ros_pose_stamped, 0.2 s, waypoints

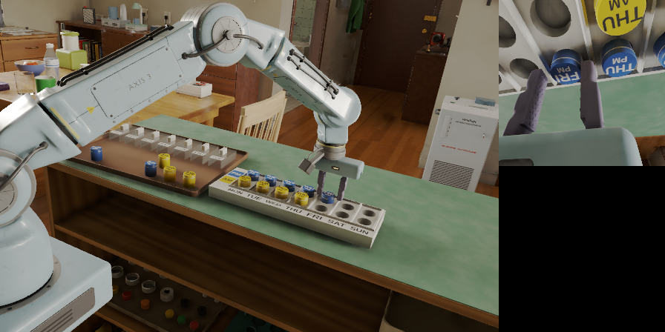R 616 -338 55, 0 0 -100, 1 100 0, 37. Base. Camera -247 -546 469, 83 39 -39, 45 -89 8
pose: {position: {x: 0.6156, y: -0.3377, z: 0.0547}, orientation: {x: 0.004, y: 1.000, z: 0.002, w: 0.002}}
gripper: {position: 0.0370}
base: {forward: 0.0000, left: 0.0000, turn_left: 0.000}

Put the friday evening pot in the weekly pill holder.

pose: {position: {x: 0.6111, y: -0.3148, z: 0.0707}, orientation: {x: 0.008, y: 1.000, z: -0.002, w: 0.001}}
